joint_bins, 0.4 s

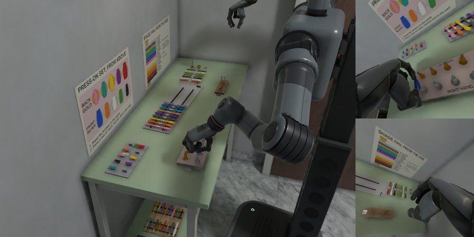R joints 76 132 -78 121 -83 50 -155, 437 -423 353, -1 0 -100, 97 -25 0, 22, tips 17 28 124, 25 66 125, 6 66 124, -13 40 66. L joints -20 75 -42 142 -9 -72 101, 335 275 68, -1 0 -100, -89 -45 1, 13, tips 17 -25 108, 26 -66 109, 6 -44 71, -13 -40 63. Torso joints 739. Base. Camera -5 1107 790, 38 -75 -54, -89 -45 0

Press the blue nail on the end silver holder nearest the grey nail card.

128 128 128 128 128 128 128 58 128 128 128 128 128 128 128 128 128 128 128 128 134 127 117 121 116 133 113 30 128 128 128 128 128 128 128 128 128 128 128 128 128 128 128 128
